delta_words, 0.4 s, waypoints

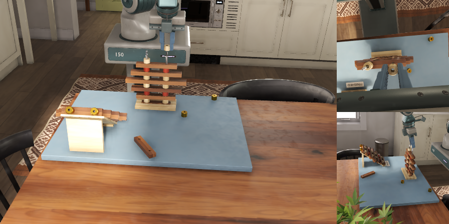R 7 394 1178, 1 96 26, 100 0 -5, 19. Camera 1402, 1 48 88, 100 -3 0

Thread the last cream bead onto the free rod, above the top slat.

R down 21 away 1 tipaway 0 close 19
